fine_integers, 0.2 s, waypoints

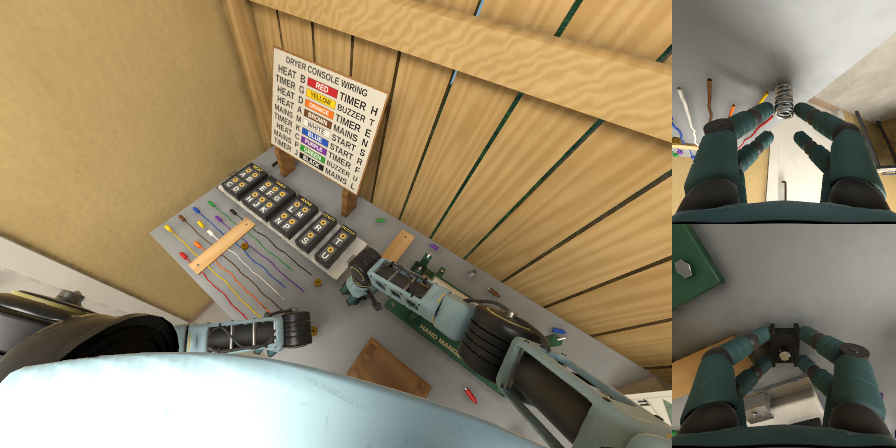R 384 8 823, -1 0 -100, -66 75 1, 26, tips 19 -21 130, 19 22 131, -19 22 131, -19 -21 131. L 196 244 845, -4 52 -85, -100 -8 0, 20, tips 19 18 131, 19 -19 131, -19 -20 131, -19 19 131. Base. Camera 119 18 1617, 53 13 -84, 24 -97 0
38437,836,82282,11077,-29361,-96,2632,1861,-2057,13050,1857,2195,13074,-1857,2213,13053,-1857,-2065,13059,19608,24377,84494,-19925,18346,5634,2030,1852,1793,13113,1857,-1857,13136,-1857,-1967,13121,-1857,1929,13120,0,0,0

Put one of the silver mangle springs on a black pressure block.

38445,813,82290,11077,-29361,-96,1160,1861,-852,12694,1857,175,12370,-1857,407,12404,-1857,-254,12397,19620,24343,84511,-19926,18353,5623,1433,1852,1562,12999,1857,-1476,12984,-1857,-1726,12982,-1857,1688,12980,4,1,1
